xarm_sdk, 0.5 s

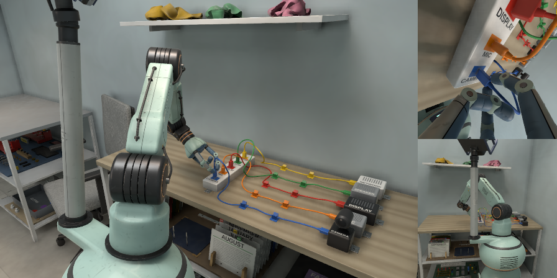R 399 110 71, 0 -77 -64, 0 -64 77, 24, tips 0 29 103, 14 8 147, -13 8 147. Base. Camera -431 -518 622, 73 57 -37, 60 -80 -3
arm.set_servo_cartesian([398.7, 110.4, 71.4, 130.0, -0.1, -0.2])
arm.set_gripper_position(142)
arm.move_thumb(0.0, 28.7, 102.8)
arm.move_index(13.5, 7.5, 147.2)
arm.move_middle(-13.3, 7.6, 147.2)
base.move(0.0, 0.0, 0.0)

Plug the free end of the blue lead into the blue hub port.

arm.set_servo_cartesian([398.7, 110.5, 71.2, 130.0, -0.1, -0.2])
arm.set_gripper_position(28)
arm.move_thumb(0.0, 28.8, 102.8)
arm.move_index(-4.7, -2.5, 140.7)
arm.move_middle(4.8, -2.5, 140.5)
base.move(0.0, -0.1, 0.0)
